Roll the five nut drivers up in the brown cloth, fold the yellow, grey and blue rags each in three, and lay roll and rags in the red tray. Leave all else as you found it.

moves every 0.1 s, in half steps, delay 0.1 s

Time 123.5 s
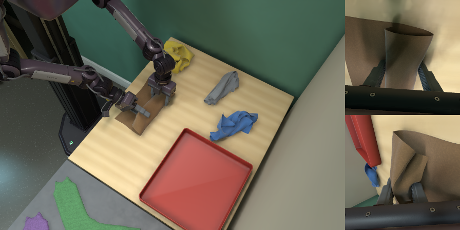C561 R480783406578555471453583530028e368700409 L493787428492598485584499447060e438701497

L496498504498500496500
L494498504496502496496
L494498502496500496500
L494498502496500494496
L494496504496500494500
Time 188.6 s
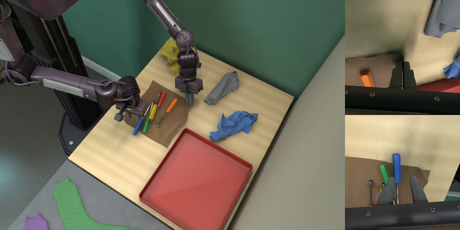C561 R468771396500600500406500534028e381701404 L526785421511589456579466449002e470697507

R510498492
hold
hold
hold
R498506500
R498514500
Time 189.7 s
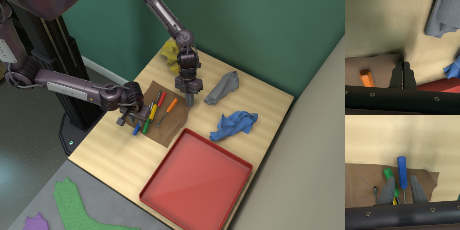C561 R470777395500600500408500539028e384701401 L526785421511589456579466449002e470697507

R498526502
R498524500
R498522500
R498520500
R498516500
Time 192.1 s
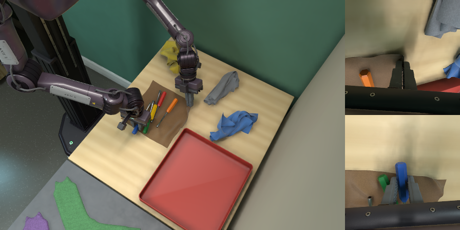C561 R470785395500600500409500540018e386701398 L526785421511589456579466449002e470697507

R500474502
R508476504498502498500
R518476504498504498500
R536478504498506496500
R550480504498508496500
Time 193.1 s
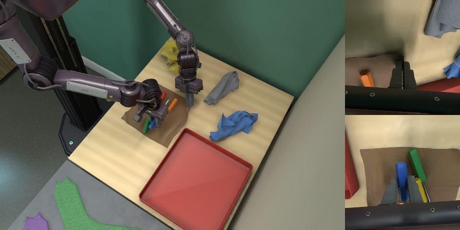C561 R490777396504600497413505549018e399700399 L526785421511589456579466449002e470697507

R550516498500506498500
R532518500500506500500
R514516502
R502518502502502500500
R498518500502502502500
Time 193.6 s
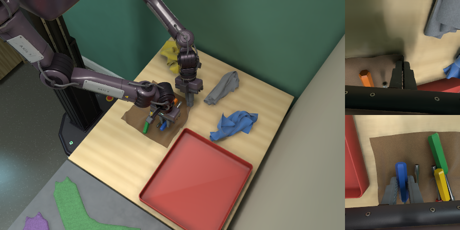C561 R500782397503600497415504553018e413695399 L526785421511589456579466449002e470697507

R498518500502500502500
R500516500
R496514500502500502500
R498508500
R498504500
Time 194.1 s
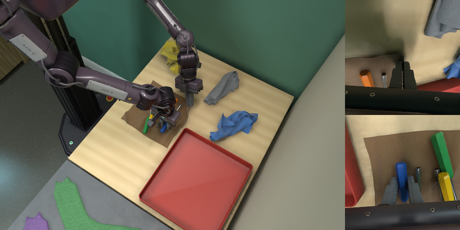C561 R500787397501600499415502553018e417693399 L526785421511589456579466449002e470697507

hold
hold
hold
R496498500500500500510
R496498500500500500508
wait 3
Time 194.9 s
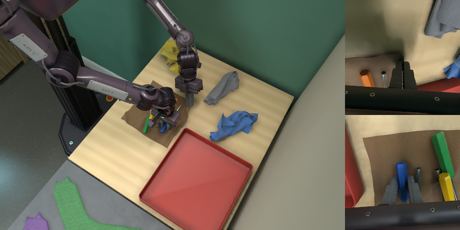C561 R500788397501600499415502553018e418693399 L526785421511589456579466449002e470697507

hold
R498498500
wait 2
R498492500
R496484500
R496476500
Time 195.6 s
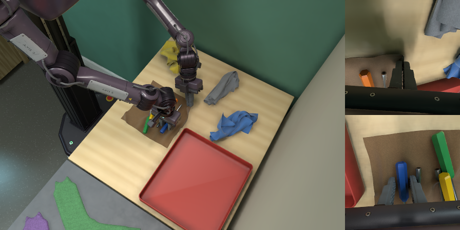C561 R500787397501600499415502553026e418693399 L526785421511589456579466449002e470697507

R496470498
R496468496
R492468498500498500500
R482468498500490500500
R468470496500482502500
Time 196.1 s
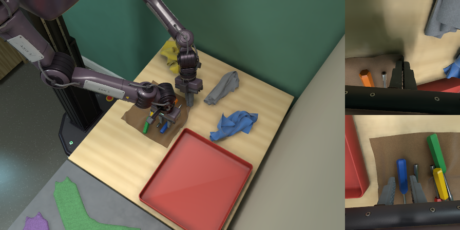C561 R499780396502600499415502553026e413695399 L526785421511589456579466449002e470697507

R452474494502480502500
R444478494502480502500
R444486496500478502500e452514510
R448492496500478502500
R454498498500482500500
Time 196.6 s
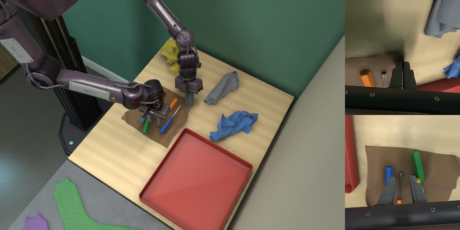C561 R488773395500600500407501536026e400699400 L526785421511589456579466449002e470697507

R462500498500484500500
R472500498500486500500
R480500498500490500500
R488500500
hold
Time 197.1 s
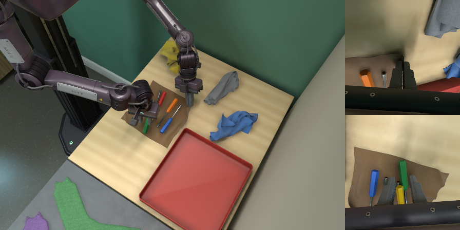C561 R479773394500600500402500522026e392701400 L526785421511589456579466449002e470697507

hold
hold
R498504504
R500510506
R502518508
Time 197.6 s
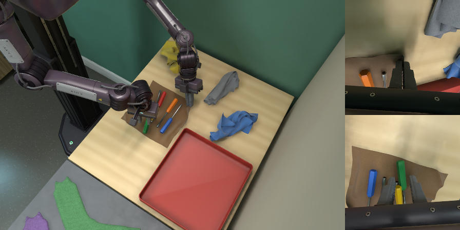C561 R478774395500600500402500522026e392701400 L526785421511589456579466449002e470697507

R504524510
R502526508
R500524506
R500524504502500500500
R498522502
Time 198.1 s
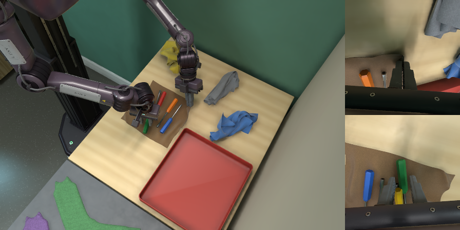C561 R479781397500600500402500522026e394700398 L526785421511589456579466449002e470697507

R498520500500500500500
R498518500
R498516500
R498514500
R498510500
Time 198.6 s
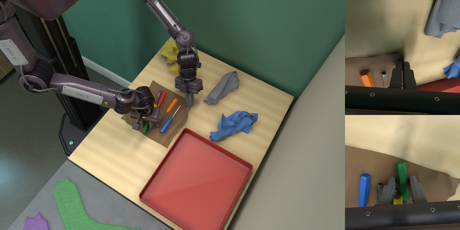C561 R480786397500600500402500522026e396700397 L526785421511589456579466449002e470697507

R498506500
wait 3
R498498502500500500490
R498498502500500500490
R498500502500500500490
R498500500
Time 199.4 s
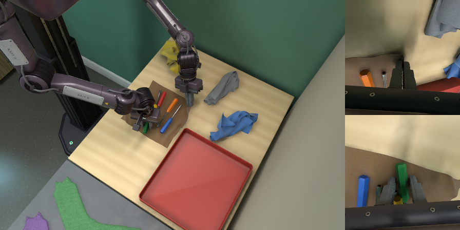C561 R480787397500600500402500522026e397700397 L526785421511589456579466449002e470697507

R498498500500500500490
R498500500500500500490
R498500500500500500491
hold
hold
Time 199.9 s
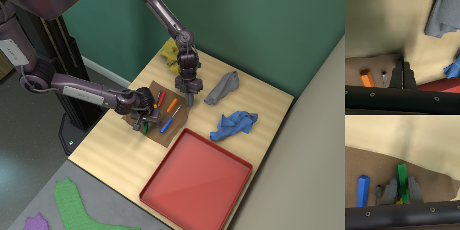C561 R479788397499600500402499522019e397700397 L526785421511589456579466449002e470697507

hold
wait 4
R496498498500498500500
R494494498
R492490498500496498500
R490488498
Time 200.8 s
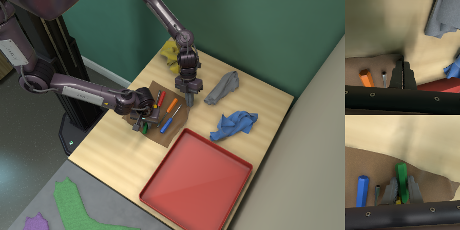C561 R479787396500600500402499520018e396700396 L526785421511589456579466449002e470697507

R488486502
R488482510
R486478518500504500500
R484478526500508500500
R486484530500510500500
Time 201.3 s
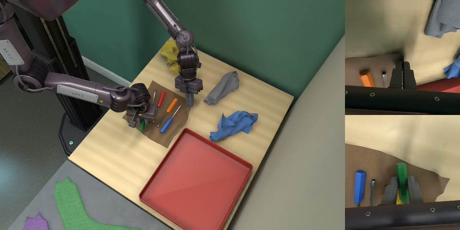C561 R476782399500600500402500522018e392700398 L526785421511589456579466449002e470697507

R490490532500512500500
R494496536500516500500
R498502540500520500500
R500504534500522500500
R500506526500520500500
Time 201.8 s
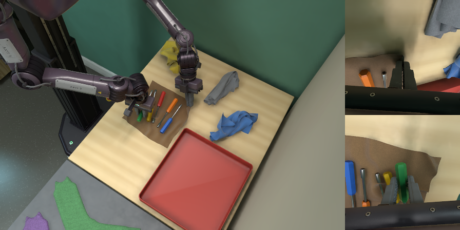C561 R474781408500600500407500536018e388701401 L526785421511589456579466449002e470697507

R498510516500512500500
R498514508500506500500
R498516502
R498518502
R498516502
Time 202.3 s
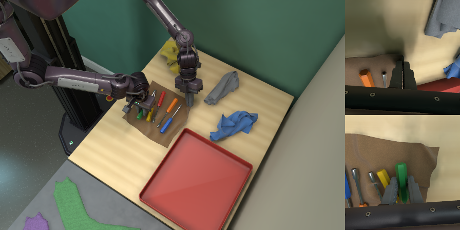C561 R474785411500600500410500544018e390701402 L526785421511589456579466449002e470697507

R498510502
R496506500498502500500
hold
hold
hold
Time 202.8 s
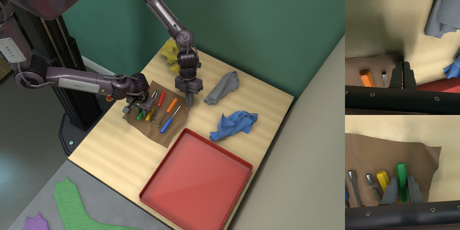C561 R474787412500600500410500544018e390701402 L526785421511589456579466449002e470697507

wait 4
R498500500502500500510
R498500500502500500508
hold
hold
hold
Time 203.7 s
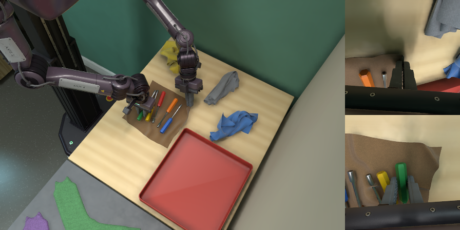C561 R474787411500600500410500544018e390701402 L526785421511589456579466449002e470697507

hold
hold
hold
hold
hold
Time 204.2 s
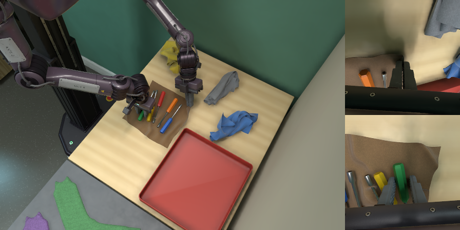C561 R474787411500600500410500544026e390701402 L526785421511589456579466449002e470697507

hold
hold
hold
R498498502
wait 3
R498494500
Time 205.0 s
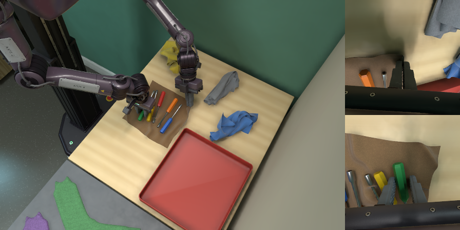C561 R474787412500600500410500544026e390701402 L526785421511589456579466449002e470697507

R498486500
R498480498
R498474498
R498472498
R500472498498498500505
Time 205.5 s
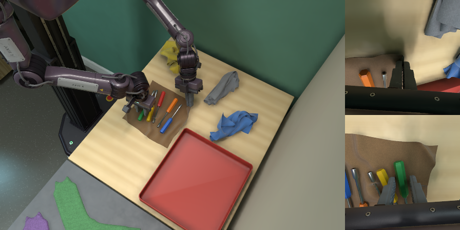C561 R474783412500600501410500544026e389701403 L526785421511589456579466449002e470697507

R502472498498496500500
R506474496500492500510
R514476490500490500500
R520476484500488500514
R526478482500488500500
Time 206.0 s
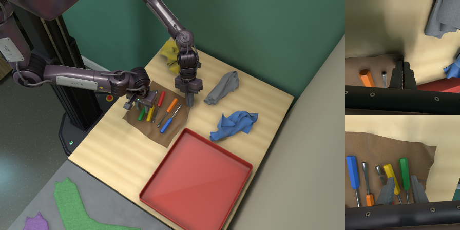C561 R476776410500600500408500540036e389701403 L526785421511589456579466449002e470697507

R526482482500490500500
R522486484500492500500
R516490490
R506494494
hold
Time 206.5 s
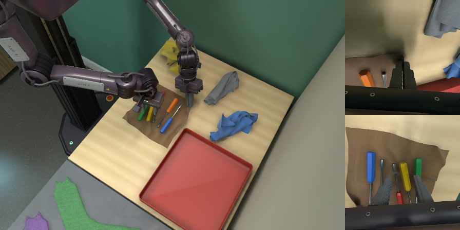C561 R483772406500600500405500532040e395701403 L526785421511589456579466449002e470697507

hold
hold
R498506498500498498500
R498514496500496498503
R500520496500496500500
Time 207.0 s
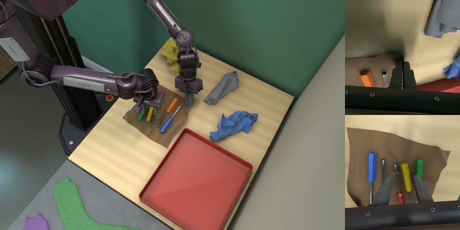C561 R483773406500600500405500531040e395701403 L526785421511589456579466449002e470697507

R500524496500496500500
R500528496500496500500
R498530496500494500500
R498526498
R498524500
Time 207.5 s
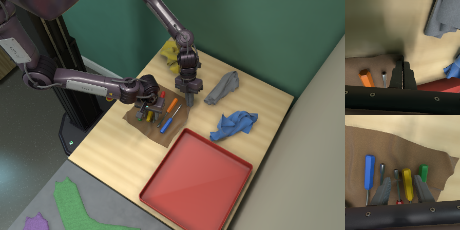C561 R484780404500600500404500526043e398700400 L526785421511589456579466449002e470697507

R498522500
R498520500
R498516500
R498514500
R498510502
